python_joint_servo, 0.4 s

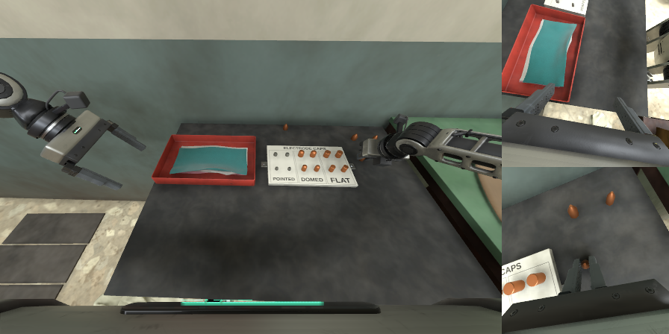R joints 71 71 -95 99 53 -47 55, 503 -396 19, 51 -9 -86, -17 -99 0, 15. L joints 91 83 -97 107 122 -73 -76, 369 295 145, -3 -57 -82, -100 6 0, 109. Torso joints 393. Base. Head 0 52. Camera 115 0 459, 61 0 -79, 0 -100 0
right.servo_j([1.238, 1.241, -1.657, 1.736, 0.921, -0.824, 0.956])
right.gripper.move(0.015)
left.servo_j([1.583, 1.446, -1.684, 1.874, 2.131, -1.280, -1.322])
left.gripper.move(0.109)
torso.move(0.393)
base.move(0.000, 0.000, 0.000)
head.move(-0.001, 0.909)

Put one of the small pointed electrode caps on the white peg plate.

right.servo_j([1.282, 1.272, -1.626, 1.780, 0.972, -0.887, 0.916])
right.gripper.move(0.000)
head.move(-0.002, 0.907)
